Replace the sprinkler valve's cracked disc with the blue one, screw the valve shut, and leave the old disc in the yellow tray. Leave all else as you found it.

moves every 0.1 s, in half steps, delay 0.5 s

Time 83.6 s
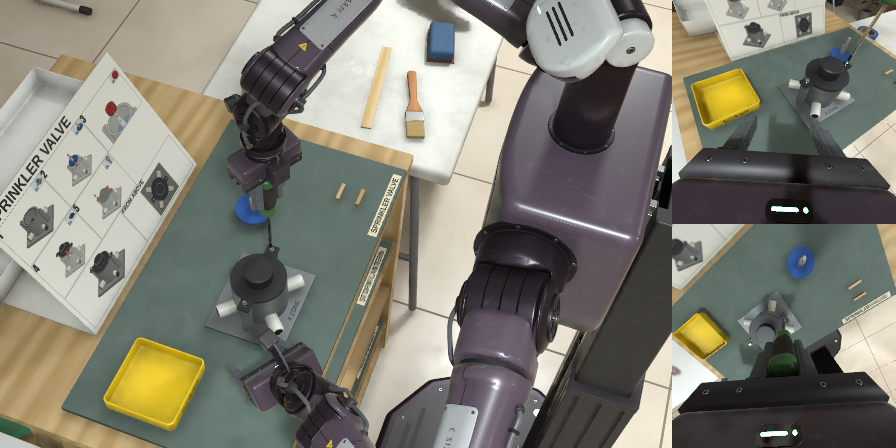C554 R473797475500600500577500563029e527705521 L469829420456564563582499557076e525745316

R502498500500602500500
R502500502500596500500
R503508505498560500500
R505514503498514502500
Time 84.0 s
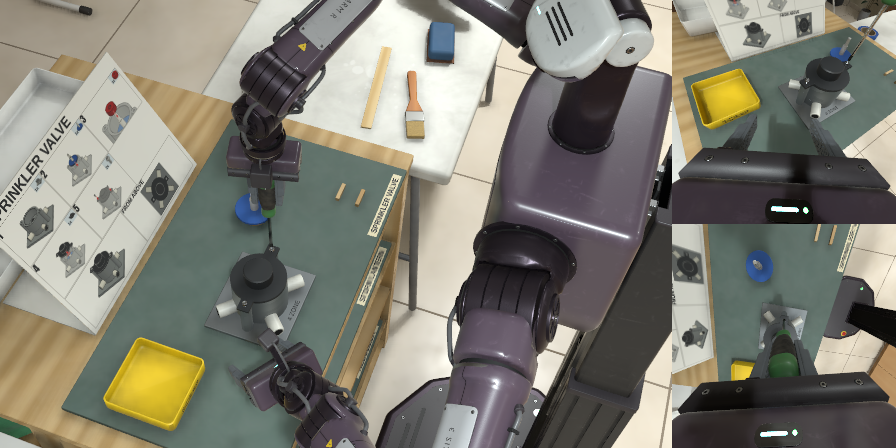C554 R473797475500600500598500480029e527705521 L469829420456564563582499557076e525745316

R506510501500460502500
R504504499502418500500
R504504499502398500500
R503504503500394500500e501476484
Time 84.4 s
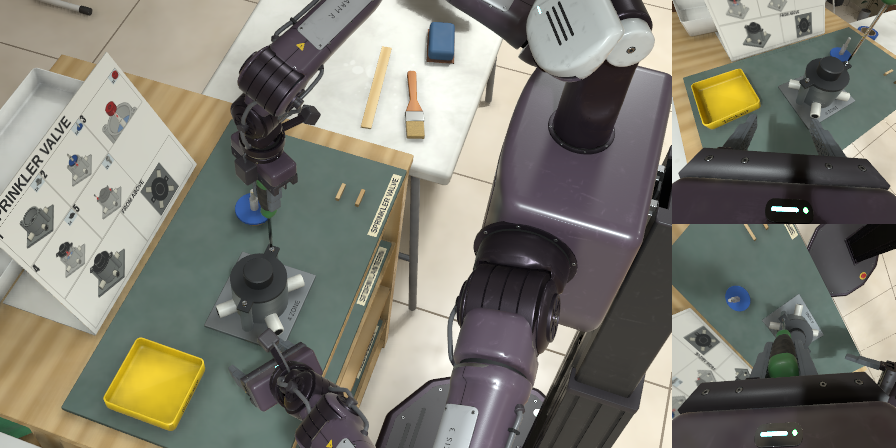C554 R472797475500600500564500423029e527707522 L469829420456564563582499557076e526745316

R503504503500394500500
R502504502500394500500
R502504500502394500500e501474478
R504504501502394502500
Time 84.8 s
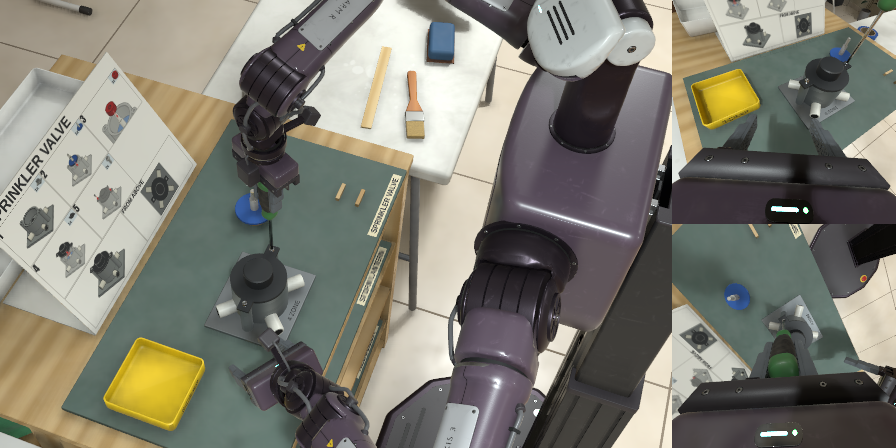C554 R473799476499600500574500432029e527707522 L469828420456564563582500557076e526745316

R504504499502396502500
R503504503500396502500e505476478
R502504500500394500500
R503504503500394502500
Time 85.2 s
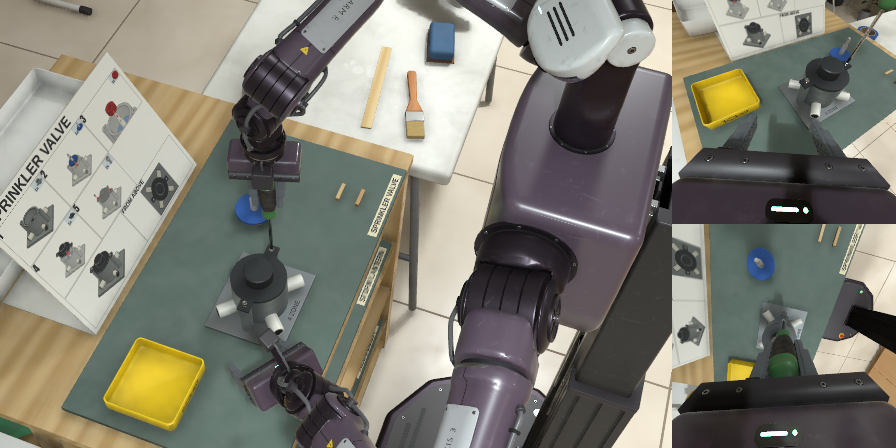C554 R473799476500600499600500504029e528702520 L469829420456564563582499557076e525745316

R504504501500394502500e501488486
R504504501500394502500e497500493
R500504500500394500500e497504497
R500504502498394500500e498504500
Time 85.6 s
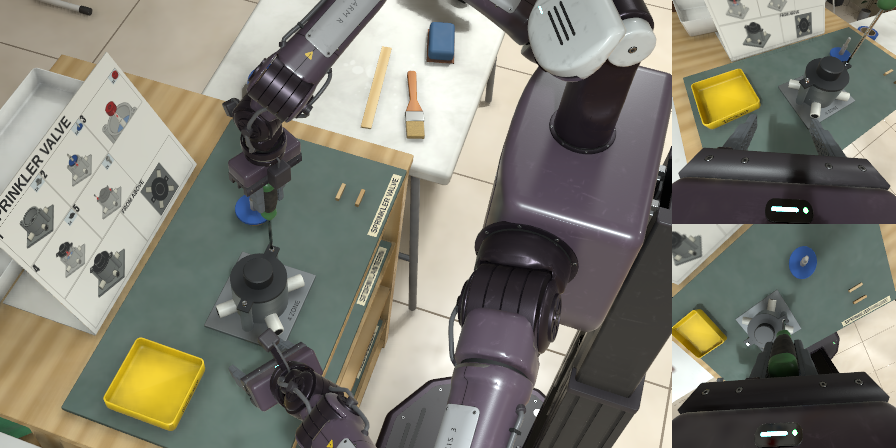C554 R473799476500600500568500573029e529696515 L469829420456564563582499557076e526745316

R503504503498394502500e498504502
R502504500498394502500e500502502
R504504499500394502500e496504499
R504504499500394502500e497504497
